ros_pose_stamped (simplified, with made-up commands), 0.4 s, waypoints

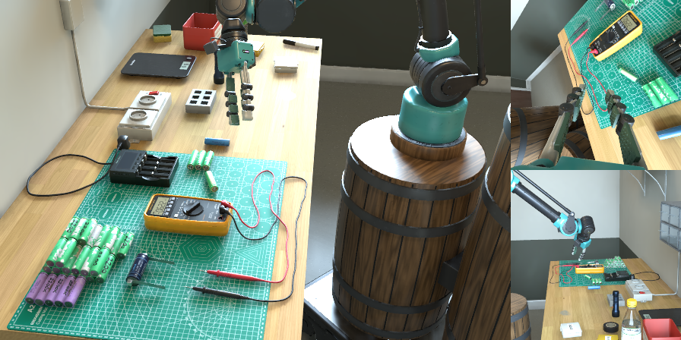R 369 480 166, -58 33 -75, 81 11 -58, 40. Camera -574 1185 813, 65 -52 -56, -62 -79 1
pose: {position: {x: 0.3694, y: 0.4797, z: 0.1657}, orientation: {x: -0.661, y: -0.660, z: 0.094, w: 0.344}}
gripper: {position: 0.0400}

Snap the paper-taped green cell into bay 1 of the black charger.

pose: {position: {x: 0.3765, y: 0.5276, z: 0.1186}, orientation: {x: -0.430, y: -0.853, z: 0.003, w: 0.296}}
